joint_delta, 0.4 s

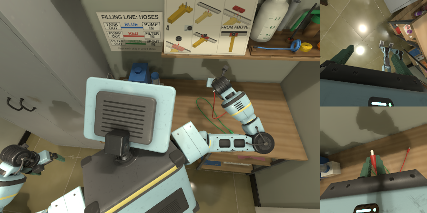R joints 124 128 -71 133 -109 82 -135, 267 -624 289, 53 -48 -70, -67 -74 0, 15. L joints 119 83 -71 131 -73 108 -129, 327 371 237, 0 0 -100, 0 -100 0, 110. Torso joints 433. Base. Camera -120 -61 1030, 48 -23 -85, -52 -85 -6

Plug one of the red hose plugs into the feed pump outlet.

R515395526544545491494485 L499500499500499499499500 B500500500
